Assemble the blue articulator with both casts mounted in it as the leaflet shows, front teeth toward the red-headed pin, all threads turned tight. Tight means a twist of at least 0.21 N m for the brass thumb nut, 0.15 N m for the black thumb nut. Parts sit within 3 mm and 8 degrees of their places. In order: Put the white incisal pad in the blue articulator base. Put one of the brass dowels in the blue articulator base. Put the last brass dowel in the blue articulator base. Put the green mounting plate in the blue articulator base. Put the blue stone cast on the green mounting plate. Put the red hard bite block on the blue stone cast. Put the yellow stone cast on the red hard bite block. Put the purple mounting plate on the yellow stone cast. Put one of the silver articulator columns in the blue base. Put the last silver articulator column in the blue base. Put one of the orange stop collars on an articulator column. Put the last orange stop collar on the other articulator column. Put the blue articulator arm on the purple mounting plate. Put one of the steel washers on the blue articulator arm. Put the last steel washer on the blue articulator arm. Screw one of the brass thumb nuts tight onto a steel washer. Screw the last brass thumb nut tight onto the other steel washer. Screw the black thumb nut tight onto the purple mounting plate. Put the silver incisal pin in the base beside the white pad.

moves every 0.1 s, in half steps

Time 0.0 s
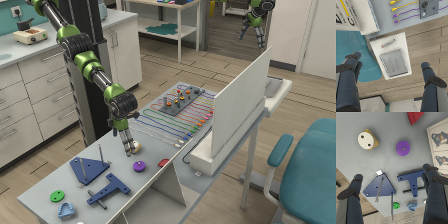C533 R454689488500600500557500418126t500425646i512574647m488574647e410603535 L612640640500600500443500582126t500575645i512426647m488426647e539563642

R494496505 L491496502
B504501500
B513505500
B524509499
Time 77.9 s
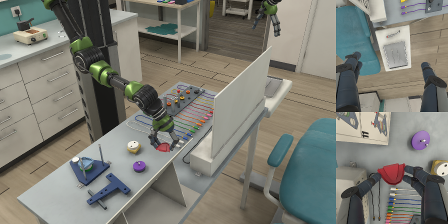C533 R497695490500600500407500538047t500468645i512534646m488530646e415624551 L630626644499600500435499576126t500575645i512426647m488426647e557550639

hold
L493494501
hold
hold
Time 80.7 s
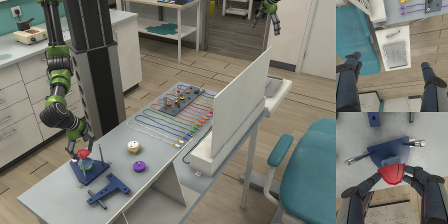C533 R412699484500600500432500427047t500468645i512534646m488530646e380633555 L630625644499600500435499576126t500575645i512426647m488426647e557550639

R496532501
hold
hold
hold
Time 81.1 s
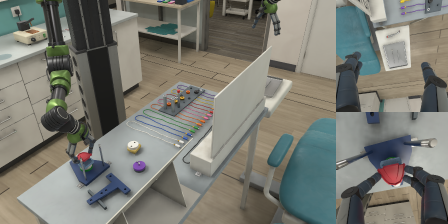C533 R412702484500600500433500426047t500468645i512534646m488530646e380632554 L630625644499600500435499576126t500575645i512426647m488426647e557550639

hold
hold
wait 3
R498502501
R498506501500498500500
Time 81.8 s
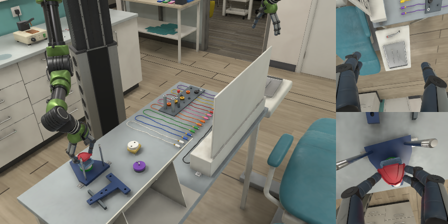C533 R412702484500600500433500426047t500468645i512534646m488530646e380632554 L630625644499600500435499576126t500575645i512426647m488426647e557550639

R498508501
R498510501
R498508501
R498506501
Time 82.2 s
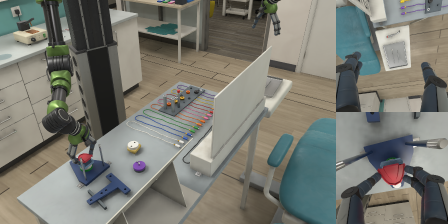C533 R412704484500600501433500426047t500468645i512534646m488530646e380632553 L630625644499600500435499576126t500575645i512426647m488426647e557550639

R497504500
R496504501
R496504501
R496506501
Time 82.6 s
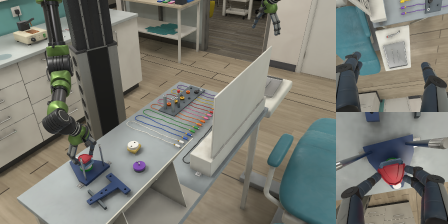C533 R412705484500600500433500426047t500468645i512534646m488530646e380632553 L630625644499600500435499576126t500575645i512426647m488426647e557550639

R497506500
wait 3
Rt500509498i500490499m500494499
Rt500503500i500497500m500498500
Rt500499500i500501500m500501500
R497496503t500498500i500502500m500502500
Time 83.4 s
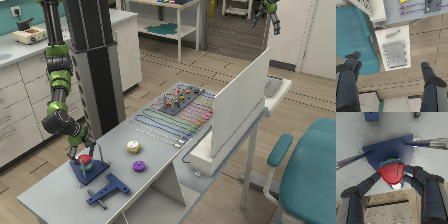C533 R412706484500600500433500426049t500467645i512535647m488531647e381632553 L630625644499600500435499576126t500575645i512426647m488426647e557550639

R498478501t500497500i500503500m500503500
R501456504500504500500t500500499i500500499m500501500
R511434509500510500500t500497500i500502500m500503500
R523422520500516500500i500501500m500504500
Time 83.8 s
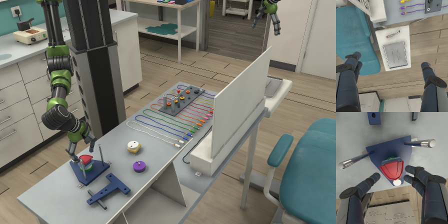C533 R413699484499600500431500427053t500465645i512536646m488533647e380633555 L630625644499600500435499576126t500575645i512426647m488426647e557550639

R542422530500522500500i500501500
R561432543500524500500
R580450555500528500500
R593466565502532499500t500499500
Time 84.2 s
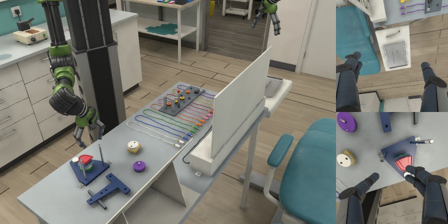C533 R423686491499600500421499438057t500463645i512537646m488537646e381635562 L630625644499600500435499576126t500575645i512426647m488426647e557550639

R603484570500536497500
R605498573500536497500
R603514573500536497500
R597526569500534497500
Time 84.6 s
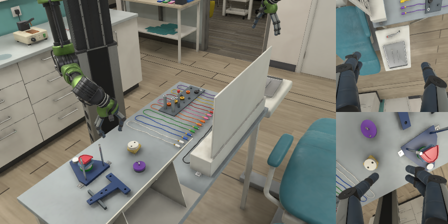C533 R443685504499600500410499457058t500462645i512537646m488537646e382636570 L630625644499600500435499576126t500575645i512426647m488426647e557550639

R586544560500532497500
R572560549499528498500
R550576536499524498500
R531586523499518498500
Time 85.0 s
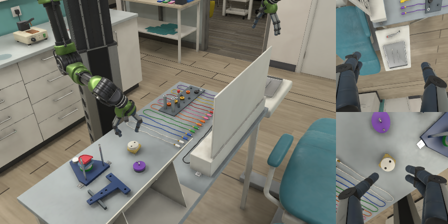C533 R457695513499600500403499475058t500462645i512537646m488537646e383637574 L630625644499600500435499576126t500575645i512426647m488426647e557550639

R513580512499512498500
R504564505499508498500
R497536500
hold
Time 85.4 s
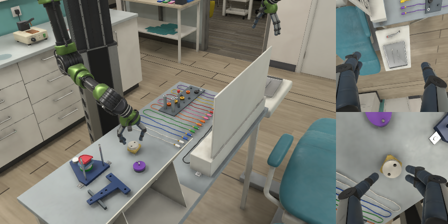C533 R459707515499600500402499481058t500462645i512537646m488537646e384637574 L630625644499600500435499576126t500575645i512426647m488426647e557550639

R497502500
hold
hold
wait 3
R497512500
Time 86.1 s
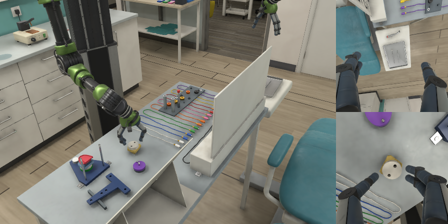C533 R459708515500600500402500481058t500462645i512537646m488537646e384637574 L630625644499600500435499576126t500575645i512426647m488426647e557550639

R498524501
R498530501
R497526500t500504500i500496500m500496500
R497516500t500505500i500490500m500495500
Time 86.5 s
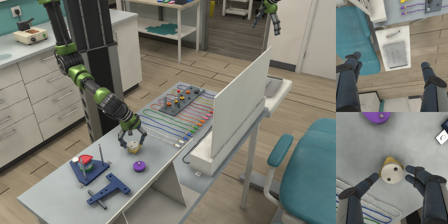C533 R459713515500600500402500481055t500464645i512536646m488536647e385637573 L630625644499600500435499576126t500575645i512426647m488426647e557550639

R497508500
Rt500505500i500495500m500495500
Rt500504500i500500501m500495500
Rt500500501i500500501m500499500
Rt500505499i500494499m500497499
Rt500512497i500489497m500492498
R497496500t500517495i500487496m500488497
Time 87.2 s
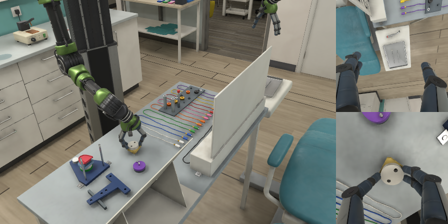C533 R459714515500600500402500481044t500469645i512529647m488530646e385637573 L630625644499600500435499576126t500575645i512426647m488426647e557550639

R497476500t500515496
R494452500t500516496i500486497m500487497
R488422495500502500500
R477398488500506500500
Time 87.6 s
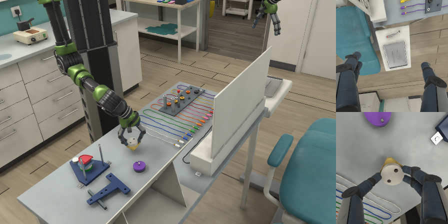C533 R459706514500600500402500481042t500470645i512529646m488529646e383637574 L630625644499600500435499576126t500575645i512426647m488426647e557550639

R459388474502508499500
R440392465502508499500
R419404449500510500500
R401418438501510502500
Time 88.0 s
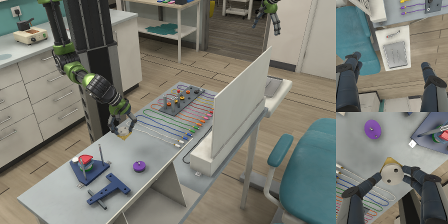C533 R450687509501600500401501486042t500470645i512529647m488529646e380637576 L630625644499600500435499576126t500575645i512426647m488426647e557550639

R386436427501512502500
R377452422501510502500
R377474422498510501500
R383492426498510501500
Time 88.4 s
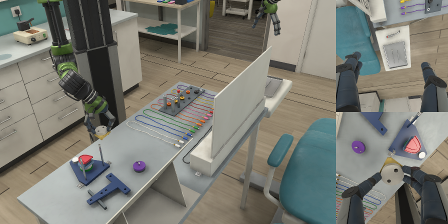C533 R429678495501600500400501493042t500470645i512529647m488529646e378637573 L630625644499600500435499576126t500575645i512426647m488426647e557550639

R401516438501508502500
R421536452501506502500
R444558466500504500500
R463572476498504501500
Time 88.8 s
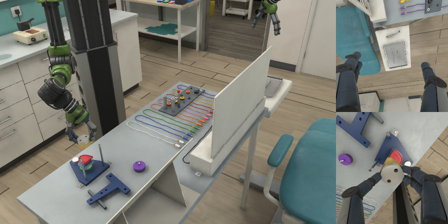C533 R414683486501600501400501497042t500470645i512529647m488529646e377637569 L630625644499600500435499576126t500575645i512426647m488426647e557550639

R480570489498504501500
R489558496
R494536500
hold
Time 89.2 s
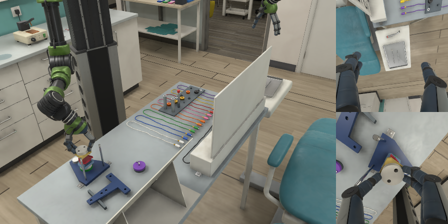C533 R411694484500600500400500499042t500470645i512529647m488529646e376637569 L630625644499600500435499576126t500575645i512426647m488426647e557550639

hold
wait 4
R498500501
R498504501
R498508501498500501500
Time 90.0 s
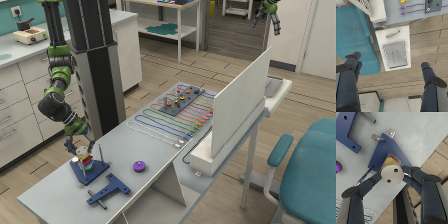C533 R411695484500600500400500499042t500470645i512529647m488529646e376637569 L630625644499600500435499576126t500575645i512426647m488426647e557550639

R498508501
R497508500
R497506500
R497504500
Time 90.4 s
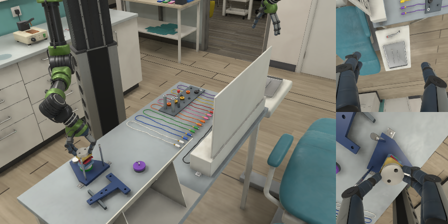C533 R412697484499600499400499499042t500470645i512529647m488529646e376637569 L630625644499600500435499576126t500575645i512426647m488426647e557550639

R497502500
R497504500
R497504500
R498504501
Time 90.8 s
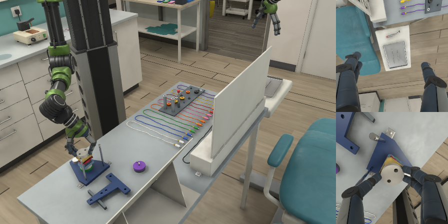C533 R412698484499600499400499499042t500470645i512529647m488529646e376637569 L630625644499600500435499576126t500575645i512426647m488426647e557550639

hold
hold
R496500501
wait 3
Rt500512497i500489498m500491498
Rt500504499i500496499m500497499
Rt500499500i500501500m500501500
R497496500t500498500i500502500m500502500
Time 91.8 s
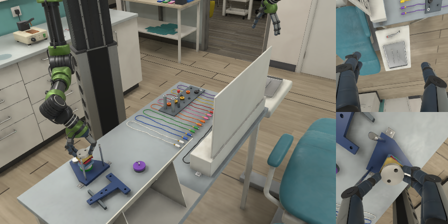C533 R412698484499600499400499499044t500469645i512530647m488530646e376637569 L630625644499600500435499576126t500575645i512426647m488426647e557550639

R498478501t500497500i500503500m500503500
R500456500t500499500i500501500m500501500
R510436502t500495500i500506500m500505500
R524426500t500494500i500507500m500507500
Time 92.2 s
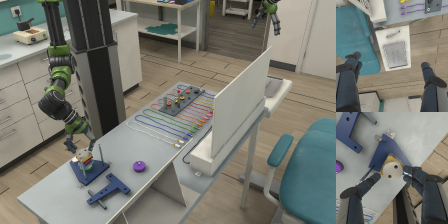C533 R412692484499600499400499499049t500466645i512532647m488532646e376637569 L630625644499600500435499576126t500575645i512426647m488426647e557550639

R545432500500502500500t500494501
R567446501
R590468504502504499500
R609486504502504499500
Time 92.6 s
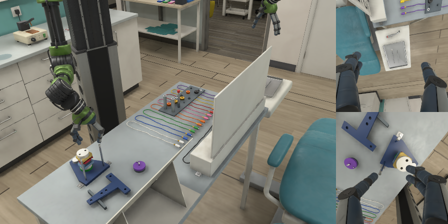C533 R424681484499600499400499500061t500460646i512538647m488538646e379636566 L630625644499600500435499576126t500575645i512426647m488426647e557550639

R620506504502506499500
R623518502
R622532503500504497500
R619540503500504497500
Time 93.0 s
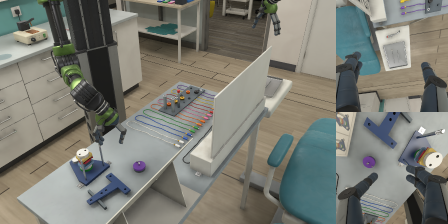C533 R446684484499600500400499503062t500460646i512539647m488539646e387634560 L630625644499600500435499576126t500575645i512426647m488426647e557550639

R612554504500504497500
R600564503499504498500
R576576503499504498500
R552580502
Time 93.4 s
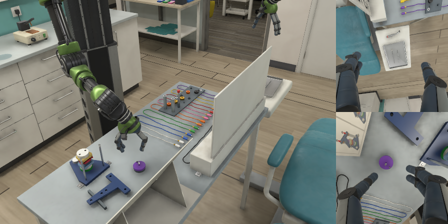C533 R466695484499600501400499506062t500460646i512539647m488539646e396630554 L630625644499600500435499576126t500575645i512426647m488426647e557549639

R525572502
R507558502
R497534500
R496516501
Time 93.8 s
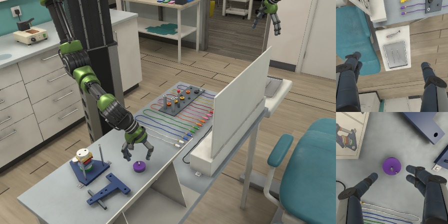C533 R469707485500600500400499506062t500460646i512539647m488539646e400627551 L630625644499600500435499576126t500575645i512426647m488426647e557549639

R497502500499502498500
hold
hold
hold
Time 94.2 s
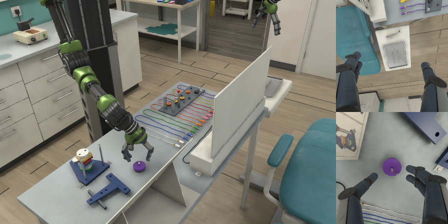C533 R469707485500600500400500507062t500460646i512539647m488539646e400627551 L630625644499600500435499576126t500575645i512426647m488426647e557549639

hold
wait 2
R497512500
R497526500
R497538500
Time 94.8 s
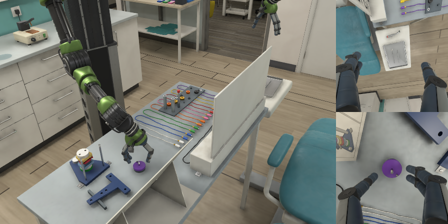C533 R469710484500600500400500507062t500460646i512539647m488539646e400627551 L630625644499600500435499576126t500575645i512426647m488426647e557549639

R497542500
R498540501
R498532501t500504500i500496500m500496501
R498516501t500505500i500495500m500495501
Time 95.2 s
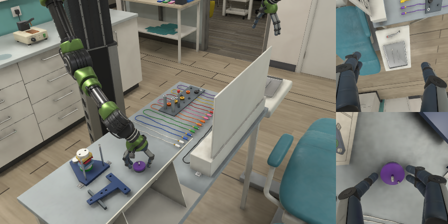C533 R470717484500600500400500507059t500461646i512537647m488537646e403625548 L630625644499600500435499576126t500575645i512426647m488426647e557549639

R496506501t500505500i500495500
Rt500505500i500495500m500495500
Rt500501500i500499500m500499500
Rt500505499i500496499m500496499
Rt500509498i500493499m500493499
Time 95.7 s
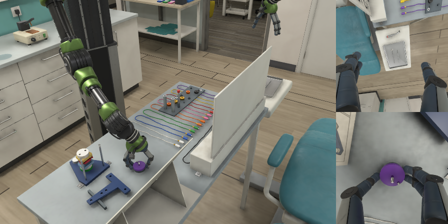C533 R469718484500600500400500507049t500466645i512532646m488533647e403624547 L630625644499600500435499576126t500575645i512426647m488426647e557549639

Rt500514497i500490498m500489498
R498494501
R498478501500498500500t500513497i500489498m500489498
R494456502m500488498
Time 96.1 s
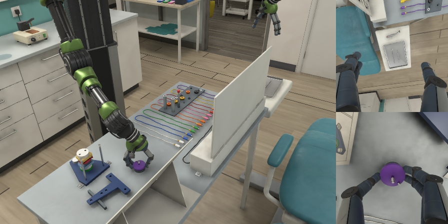C533 R470716484500600500400500507046t500468645i512531646m488532647e403625548 L630625644499600500435499576126t500575645i512426647m488426647e557549639

R489426502500494500500
R477400501500490500500
R457386500500484500500
R436386500500480500500
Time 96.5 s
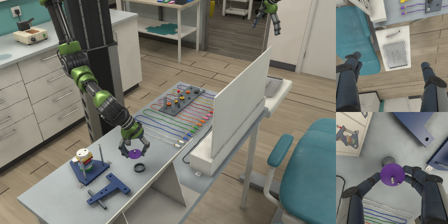C533 R465698484500600499400500499046t500468645i512531646m488532647e397629553 L630625644499600500435499576126t500575645i512426647m488426647e557549639

R409398499501478502500
R388412499501476502500
R368430498503474500500
R358446498503474500500
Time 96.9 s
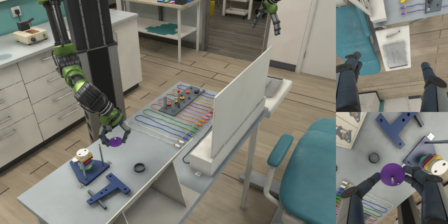C533 R445683484501600499401501484046t500468645i512531646m488532647e388633558 L630625644499600500435499576126t500575645i512426647m488426647e557550639

R353464498501474502500
R353478498501476502500
R368498498501480502500
R391516499501484502500
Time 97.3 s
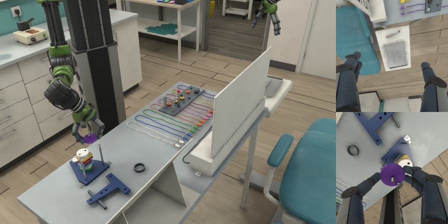C533 R420680484501600499404500471046t500468645i512531646m488532647e380635562 L630625644499600500435499576126t500575645i512426647m488426647e557550639

R422538499501486502500
R446552499501490502500
R470558499
R484552500500496500500
